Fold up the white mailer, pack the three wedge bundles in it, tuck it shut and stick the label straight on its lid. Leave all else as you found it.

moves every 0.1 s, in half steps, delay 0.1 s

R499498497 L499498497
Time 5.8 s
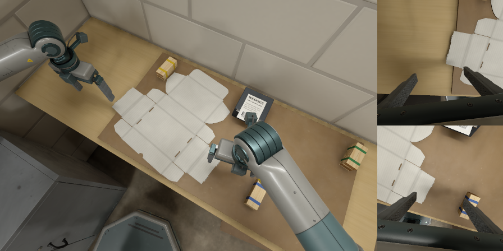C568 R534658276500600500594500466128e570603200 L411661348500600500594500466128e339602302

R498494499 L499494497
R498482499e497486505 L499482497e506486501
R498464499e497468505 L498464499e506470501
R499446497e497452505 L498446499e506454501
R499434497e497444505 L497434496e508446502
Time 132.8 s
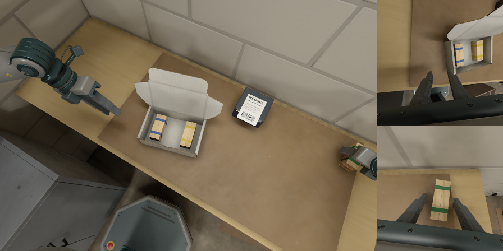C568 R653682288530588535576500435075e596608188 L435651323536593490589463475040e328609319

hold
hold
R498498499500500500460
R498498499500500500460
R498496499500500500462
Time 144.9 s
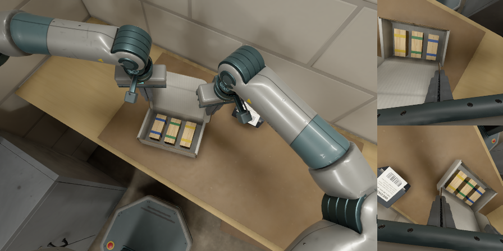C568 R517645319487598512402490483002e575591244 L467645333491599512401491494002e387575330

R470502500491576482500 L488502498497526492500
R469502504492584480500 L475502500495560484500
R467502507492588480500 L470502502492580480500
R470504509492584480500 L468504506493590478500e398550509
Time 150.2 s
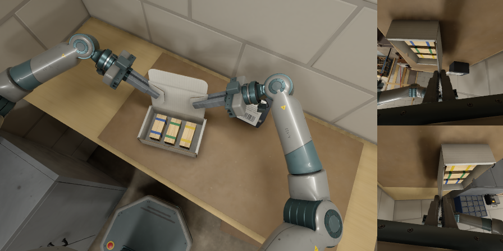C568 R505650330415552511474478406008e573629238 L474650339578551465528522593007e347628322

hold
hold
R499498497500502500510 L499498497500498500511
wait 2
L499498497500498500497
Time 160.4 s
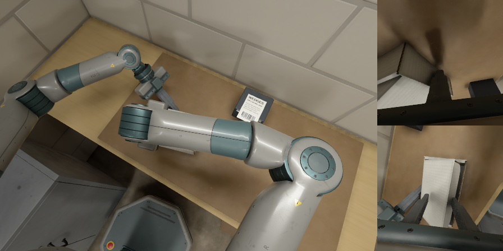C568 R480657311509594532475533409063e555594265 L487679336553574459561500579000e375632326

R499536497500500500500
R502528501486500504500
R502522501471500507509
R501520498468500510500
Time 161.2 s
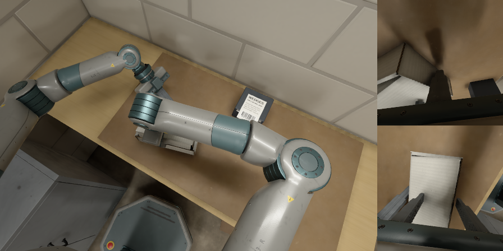C568 R479667308503599512473512404092e554601265 L487679336553574459561500579000e375632326

R495522479485500503500
R498520487489500503500
R499516493
hold
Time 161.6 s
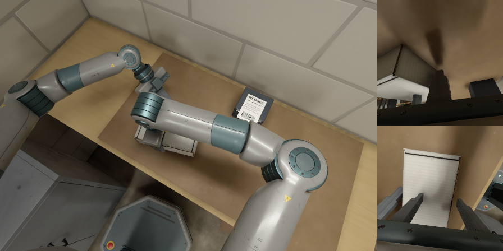C568 R478670306502600506473506404092e554602265 L487679336553574459561500579000e375633326

R500508496
hold
hold
hold
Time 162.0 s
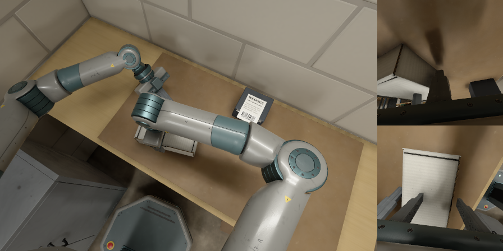C568 R478670306502600507473507404092e554602265 L487679336553574459561500579000e375633326

R500478496 L487488520
R505448491496496500492 L473472542
R530412477496478500500 L446430551
R560392455498456499488 L423390539504504500510
R597402427496430498500 L398368509514520503507
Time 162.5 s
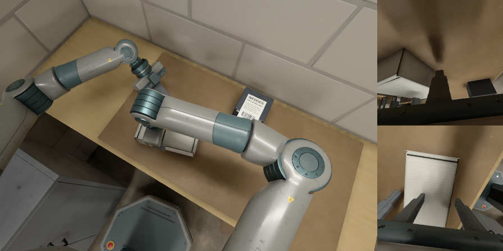C568 R481662304501600505479505402072e557596263 L482673342553574459561500579000e371628327

R624422407496412498487 L383368481528542508506
R643442397495400497500 L372390451544570512500e448404513
R651452394495394497487 L366410429557594516516
R652454392495392497500 L360426417565610518500
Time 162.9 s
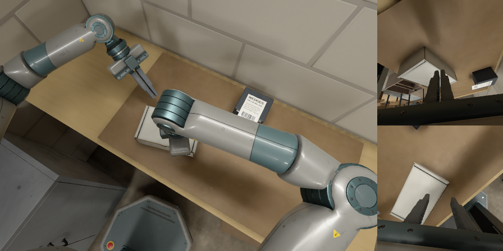C568 R500650291500600504526504403046e576591243 L464653339541582461578491562004e360613329

R650454392495392497490 L360432415568616520523
R644456395495396497500e580496336 L366436420567612522500e459402501
R634458401495404497495e563494346 L377440428564606520503e457390491
R611466418495420497500 L399448442553588519500e460396490
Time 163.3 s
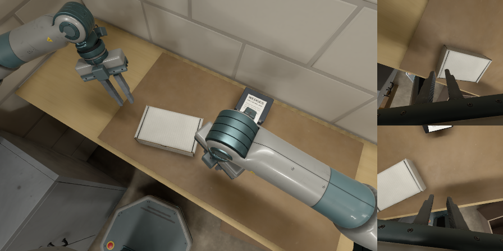C568 R521644277499600503570502429035e587591223 L445644328515596476599487509027e355603329

R586474437496440498500 L422460454540568514500e466408487
R552484462496462498500 L451476472524542510500e481434490
L473488486511522506500
hold
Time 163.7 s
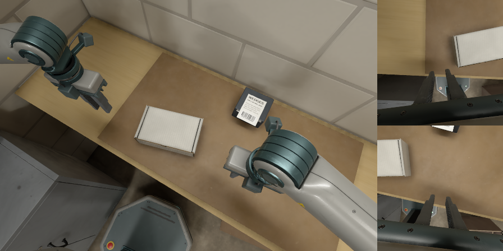C568 R537639265499600501592501461030e594590204 L431636319501600500594499465030e348586327

hold
L496500498
hold
B497497500
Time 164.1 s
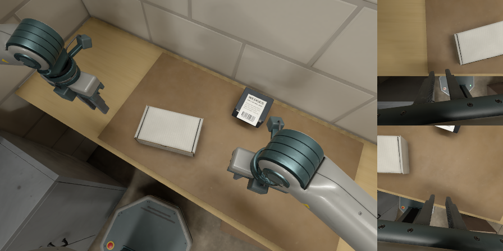C568 R538639265500600500593500462030e594590204 L430636319500600500593500463030e347585327

B489488500
B479476500
B470466500
B465461500
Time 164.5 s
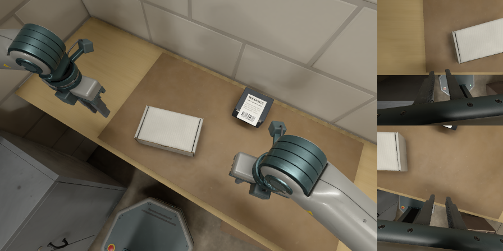C568 R539639261500600499593499462030e597590198 L432637315500600499593499463030e350585321

B466462500
B472468500
B482479500
hold
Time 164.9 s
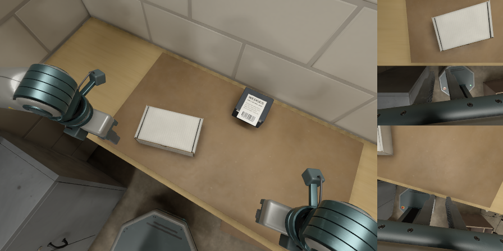C568 R551639238499600501593501462030e606590179 L443635293500600501593501463030e360585302

hold
hold
hold
hold
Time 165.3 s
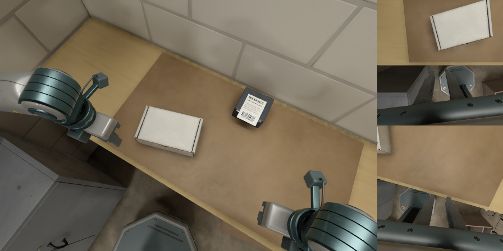C568 R550639240500600499593500463030e607590178 L443637294500600499593500463030e360585300

hold
hold
hold
hold
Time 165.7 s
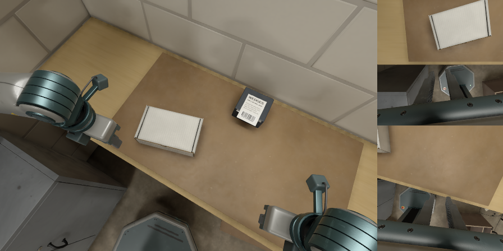C568 R551639237500600500593500462030e607590177 L444636292500600500593500463030e361585300

hold
R497498496
hold
hold
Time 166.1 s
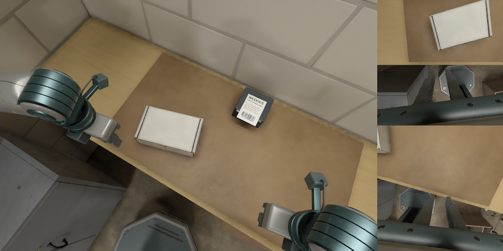C568 R551639238500600500593500462030e607590177 L444636292500600500593500463030e361585300

hold
hold
L503500495498500499500
L510500489496498495500
L518500483492498494500
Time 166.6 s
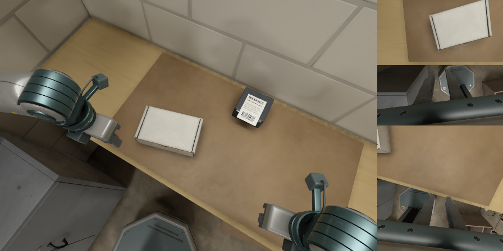C568 R551639238500600500593500462030e607590177 L444636292500600499593500463030e361585300

L529502475489496490500e510504503
L537502468486494488500e512504504
L548502460481492485500e512500504
L557498453475490482500e518506505
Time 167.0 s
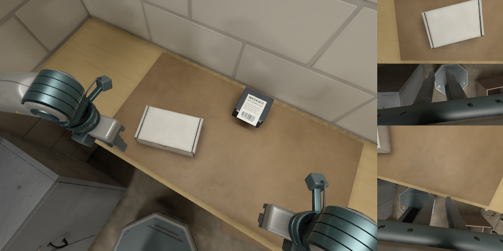C568 R551639238500600500593500462030e607590177 L450637287506599492594491466030e363586300

L567496445472488481500e520504506
L576490438468484479500e521510507
L585484434463482476500e521510507
L592476429459478474500e521512507
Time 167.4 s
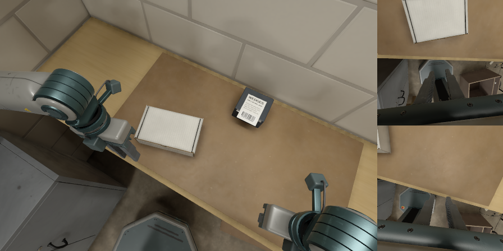C568 R551639238500600500593500462030e607590177 L462636278519595477594476476030e366586301

L599468428455476474500e528514508
L605458425450472474500e528514508
L613448428444468473500e530514507
L619436434440464473500e530518507
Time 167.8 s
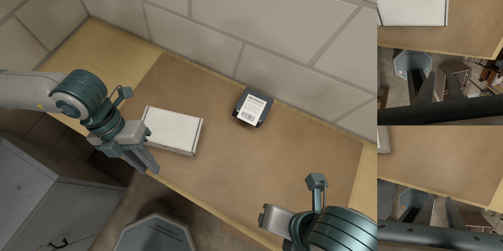C568 R551639238500600500593500462030e607590177 L476632269534585460592461495030e369587302

L623424443437462474500e535516507
L626414454433458476500e532520508
L628406468429454476500e537520506
L629400482425450479500e537524506
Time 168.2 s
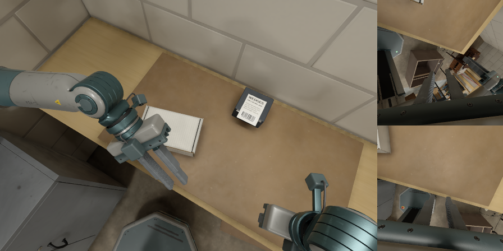C568 R551639238500600500593500462030e607590177 L499618259557559442582453534030e376590304

L630396503422448481500e540522505
L629394525418446484500e540522505
L628398549417444486500e543522505
L623406572413440488500e546524504
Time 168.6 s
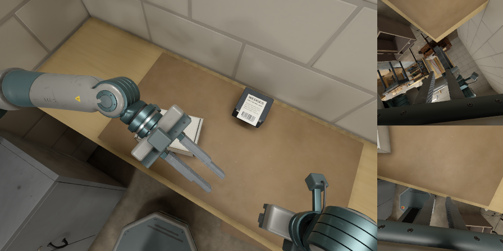C568 R551639238500600500593500462030e607590177 L517604261575531442566467568030e381591304

L618418589412438492500
L615432599412440494500
L612448600413442497500
L611462595412444499500
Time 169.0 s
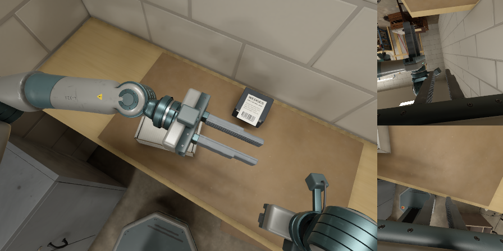C568 R551639238500600500593500462030e607590177 L539590276594502465535510593030e391595305

L605478592414444500500
L596496592416444501500
L586512590418444502500
L574528591419444503500
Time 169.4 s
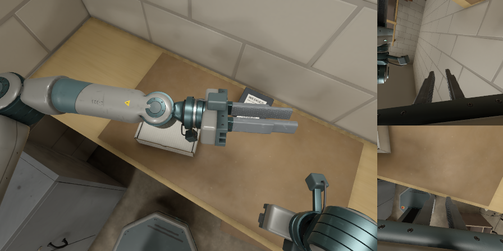C568 R551639238500600500593500462030e607590177 L556588291600493496507552585030e404596304

L561544586421444504500e582510487
L549560583423444505500e583506485
L536570573427442505500e582504482
L524578567432442505500e581502479
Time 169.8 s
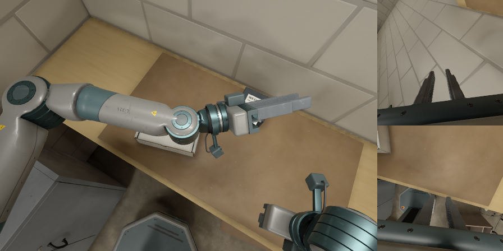C568 R551639238500600500593500462030e607590177 L564595303597498524487580558030e413597303

L511584556438442506500e577504478
L500588547444444504500e576502477
L489588537448444504500e569502476
L479586527454446505500e568502475
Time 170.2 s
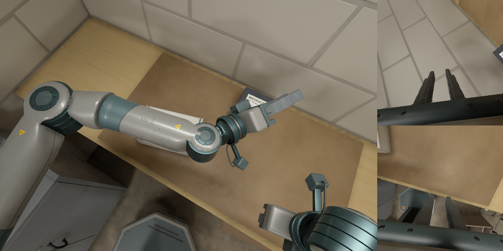C568 R551639238500600500593500462030e607590177 L567609313585513550473594522030e425597300

L472582519458448507500e563502475
L465580511462448507500e561504474
L461572505467450507500e554504474
L458566498472454506500e554502474
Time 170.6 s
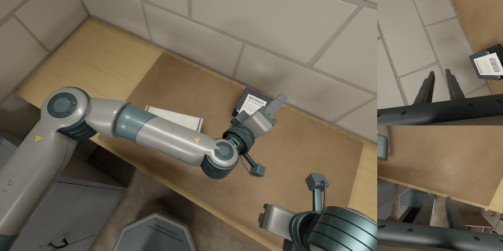C568 R551639238500600500593500462030e607590177 L563623316568529568468594491030e435598296

L455558495477456506500e550504474
L455552492480460508500e547504475
L457544487483464507500e542506477
L458538485487468507500e539504478
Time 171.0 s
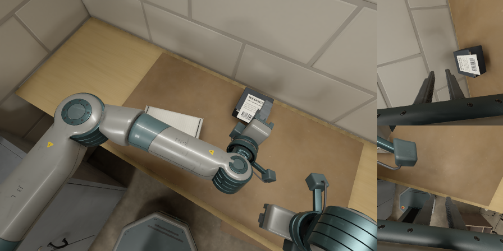C568 R551639238500600500593500462030e607590177 L556633315547542577470590469030e444598292

L461532484488470505500e530504482
L465524486491474504500e530504482
L470520489494478503500e524502485
L475512491495484504500
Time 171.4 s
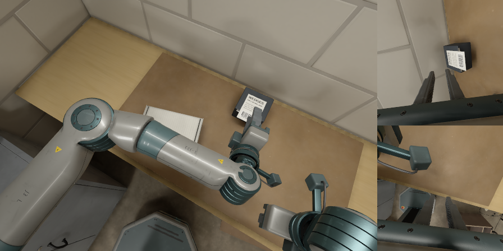C568 R551639238500600500593500462030e607590177 L551638313536547581473588461030e447599290

L480510491496488503500
L486504493
hold
L495500497500498500500
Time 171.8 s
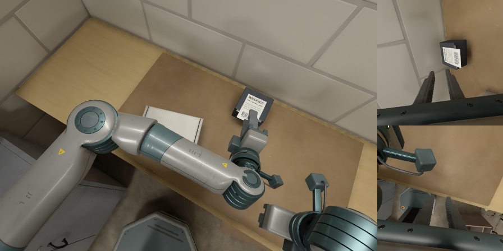C568 R551639238500600500593500462030e607590177 L548640312530549582474587457030e450599288

hold
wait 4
L496496500
hold
L495496502
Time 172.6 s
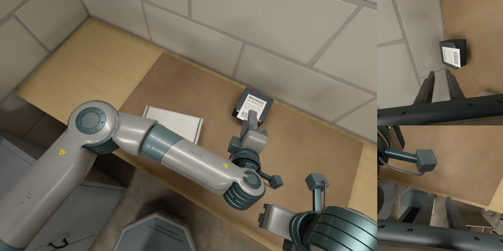C568 R551639238500600500593500462030e607590177 L548640312529549582474587457030e450599288

hold
hold
hold
L496514495503500499500
L493534492506500497500
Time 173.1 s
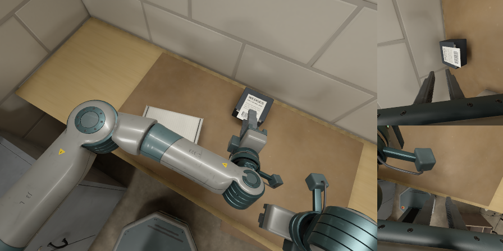C568 R551639238500600500593500462030e607590177 L548640313529549582474587457030e449599288

L490562488513500493500
L490582485516500491500
L491594484517500489500e509570487
L491592484516500491500
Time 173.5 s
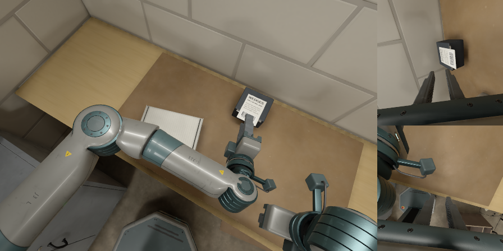C568 R551639238500600500593500462030e607590177 L547650311531543585478590463030e450608287

L491576486514500491500
L492558489510500494500
L493534492
L494516494504500497500
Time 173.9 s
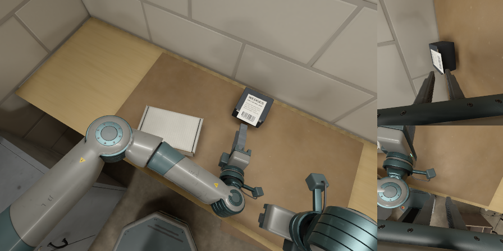C568 R551639238500600500593500462030e607590177 L546661309532535588481593469030e451614286

hold
L496500498
hold
hold
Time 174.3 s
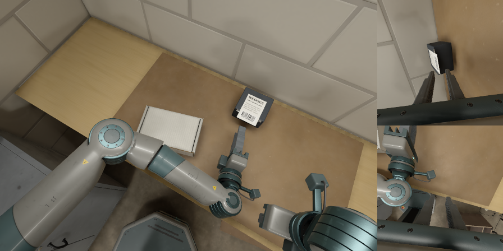C568 R551639238500600500593500462030e607590177 L546663309532534588482594471030e451617285

L504502509504498497500
L510506519510498494500
L521512534516498491500
L529516544520496488500
L532514551518498487500
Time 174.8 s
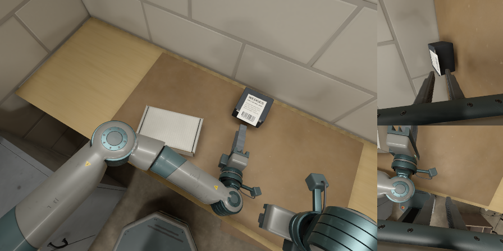C568 R551639238500600500593500462030e607590177 L548664311532529590485595475030e452618284

L530510550515498490500e524520476
L524504544511500492500
L518500534
L510496519
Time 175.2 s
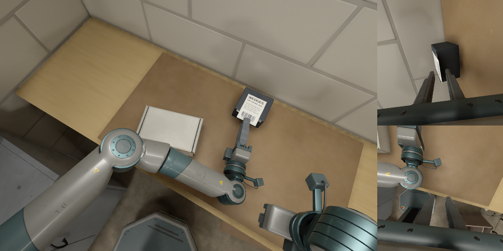C568 R551639238500600500593500462030e607590177 L553667320532518593491598484030e456622280

L504492509503500499470
hold
hold
hold
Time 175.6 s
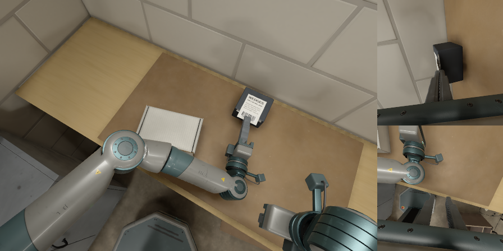C568 R551639238500600500593500462030e607590177 L555666322532517593492599485000e456622280

L496494498
L496474498
L496444498497500501500
L496404500491502504500e489432526
